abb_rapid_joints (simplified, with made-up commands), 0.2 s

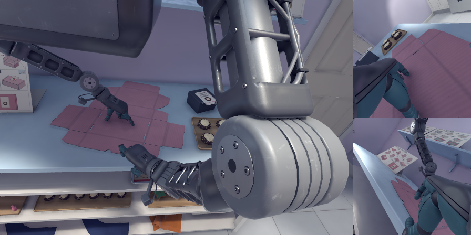R joints -60 13 -12 95 -47 40 22, 56 -88 55, 36 40 -84, 55 64 54, 29, tips 16 17 107, 16 78 108, 6 44 74, -10 40 66. L joints 37 29 -99 85 61 -21 -37, 303 5 10, 8 -2 -100, 6 100 -2, 76, tips 8 15 121, 15 -109 122, 6 -44 74, -10 -40 66. Torso joints 720. Base. Camera -351 -196 624, 77 -6 -64, 3 -99 13
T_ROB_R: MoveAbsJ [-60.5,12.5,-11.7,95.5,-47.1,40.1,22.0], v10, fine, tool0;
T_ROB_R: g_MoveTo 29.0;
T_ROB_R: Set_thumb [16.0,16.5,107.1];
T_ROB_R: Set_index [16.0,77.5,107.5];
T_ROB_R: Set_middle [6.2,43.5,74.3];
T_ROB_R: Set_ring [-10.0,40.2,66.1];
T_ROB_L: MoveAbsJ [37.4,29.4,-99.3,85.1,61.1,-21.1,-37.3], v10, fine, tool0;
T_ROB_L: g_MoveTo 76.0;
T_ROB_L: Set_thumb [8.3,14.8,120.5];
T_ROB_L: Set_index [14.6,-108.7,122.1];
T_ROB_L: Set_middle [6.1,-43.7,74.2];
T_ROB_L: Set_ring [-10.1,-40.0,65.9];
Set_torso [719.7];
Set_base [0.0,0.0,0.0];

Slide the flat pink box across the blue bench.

T_ROB_R: MoveAbsJ [-60.8,12.5,-11.6,95.6,-47.0,40.2,21.9], v10, fine, tool0;
T_ROB_R: g_MoveTo 29.3;
T_ROB_R: Set_thumb [16.0,15.9,106.8];
T_ROB_R: Set_index [16.0,77.7,107.6];
T_ROB_R: Set_middle [6.3,43.5,74.4];
T_ROB_R: Set_ring [-10.0,40.4,66.3];
T_ROB_L: MoveAbsJ [33.6,30.5,-97.8,86.5,55.3,-21.2,-33.2], v150, fine, tool0;
T_ROB_L: g_MoveTo 61.0;
T_ROB_L: Set_thumb [25.4,4.3,125.6];
T_ROB_L: Set_index [18.7,-102.7,124.6];
T_ROB_L: Set_middle [6.2,-43.6,74.8];
T_ROB_L: Set_ring [-10.1,-40.0,65.8];
Set_base [-0.1,0.1,0.0];
